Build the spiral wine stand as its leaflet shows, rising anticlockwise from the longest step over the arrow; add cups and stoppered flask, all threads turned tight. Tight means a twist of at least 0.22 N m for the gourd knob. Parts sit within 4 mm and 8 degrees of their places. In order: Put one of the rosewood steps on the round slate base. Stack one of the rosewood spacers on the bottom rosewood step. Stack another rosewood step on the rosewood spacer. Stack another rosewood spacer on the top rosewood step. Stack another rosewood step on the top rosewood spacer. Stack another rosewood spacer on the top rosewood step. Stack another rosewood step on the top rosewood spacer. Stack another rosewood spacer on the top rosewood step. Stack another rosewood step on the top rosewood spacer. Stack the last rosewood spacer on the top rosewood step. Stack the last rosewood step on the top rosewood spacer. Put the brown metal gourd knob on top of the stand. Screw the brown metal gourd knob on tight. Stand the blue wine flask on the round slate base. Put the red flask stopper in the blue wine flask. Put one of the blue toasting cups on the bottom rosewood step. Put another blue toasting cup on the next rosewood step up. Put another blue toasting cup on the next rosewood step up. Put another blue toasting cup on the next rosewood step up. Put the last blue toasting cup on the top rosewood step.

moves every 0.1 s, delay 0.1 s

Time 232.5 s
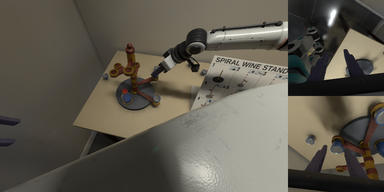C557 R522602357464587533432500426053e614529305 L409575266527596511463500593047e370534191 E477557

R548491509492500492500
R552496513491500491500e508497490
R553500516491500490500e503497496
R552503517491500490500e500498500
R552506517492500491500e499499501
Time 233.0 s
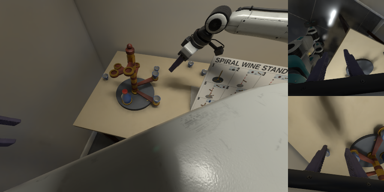C557 R549600364479596518433499426053e618529300 L409575266527596511463500593047e371534191 E477557

R552507517493500491500e497497503
R551509517494500492500
R550510518495500493500
R550513517496501494500
R549514517496501495500
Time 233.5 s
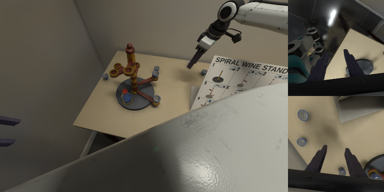C557 R578605374491599507433499426053e616529302 L409575266527596511463500593047e371534191 E477557

R548516517496500495500
R548518518497500495500
R545520517498500496500
R539521515499500496500e485505514
R526521510499500497500e486505512
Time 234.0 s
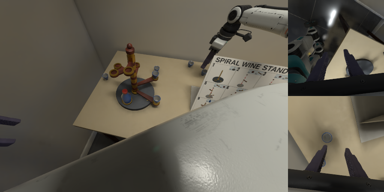C557 R601614382497600500433499426053e609531309 L409575266527596511463500593047e370534191 E477557

R514519506500500498500
R506512502
R501504501
hold
hold
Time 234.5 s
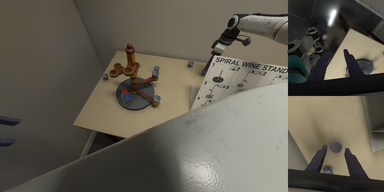C557 R606621384500600500433500426053e607533312 L409575266527596511463500593047e371534191 E477557

R500508500
R500515500
R500518501
R499517501
R499515500
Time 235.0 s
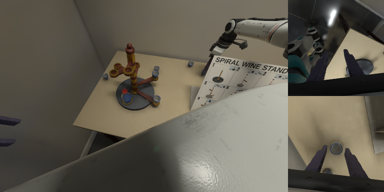C557 R606627384500600500433500426053e605537313 L409575266527596511463500593047e370534191 E477557

R500511500
R501506500
hold
hold
R499499500500500500460
